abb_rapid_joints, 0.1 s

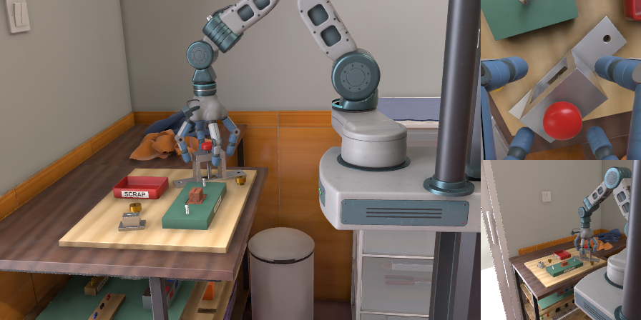R joints 79 -77 24 109 0 47 60, 464 -177 90, 0 0 -100, 47 -88 0, 94, tips 0 -57 158, 59 0 157, 0 56 157, -58 0 157. Torso joints 565. Base. Camera 194 1112 502, 14 -94 -31, -99 -13 -4
MoveAbsJ [79.2,-76.9,24.0,109.2,-0.1,46.7,59.7], vmax, fine, tool0;
g_MoveTo 94.2;
Set_thumb [0.0,-57.3,157.6];
Set_index [58.7,0.0,157.3];
Set_middle [0.0,55.9,157.1];
Set_ring [-57.7,0.0,157.2];
Set_torso [564.9];
Set_base [0.0,0.0,0.0];

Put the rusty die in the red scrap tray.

MoveAbsJ [78.9,-76.7,22.7,108.9,-0.1,48.3,59.7], vmax, fine, tool0;
g_MoveTo 94.7;
Set_thumb [0.0,-57.4,156.9];
Set_index [57.3,0.0,157.3];
Set_middle [0.0,56.4,157.1];
Set_ring [-57.0,0.0,157.1];
